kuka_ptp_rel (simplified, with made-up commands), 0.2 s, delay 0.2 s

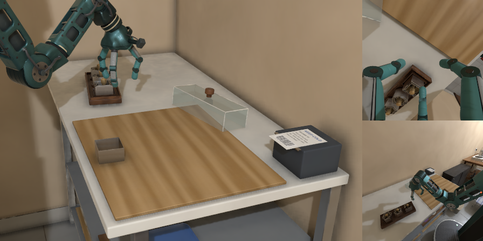R joints 14 21 110 -18 -94 -159, 498 -135 107, 0 0 -100, -75 66 0, 83, tips 0 -50 153, 43 25 152, -43 25 153. Torso joints 667. Camera -629 -808 541, 85 35 -40, 39 -92 2

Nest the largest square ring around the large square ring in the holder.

PTP_REL {A1 4.90, A2 -2.09, A3 3.42, A4 -1.96, A5 -1.74, A6 1.59}
GRIP(83.3)
